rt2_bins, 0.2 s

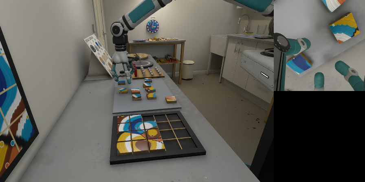R 740 -80 71, 2 0 -100, 95 30 2, 56, tips 0 -36 147, 113 -36 130, 21 29 147, -22 29 147, -110 -36 131. Camera 451 714 364, 23 -88 -41, -97 -24 -4

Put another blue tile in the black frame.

0 145 99 123 129 130 129 165 128 128 128 128 128 128 128 128 128 128 128 128 128 128 128
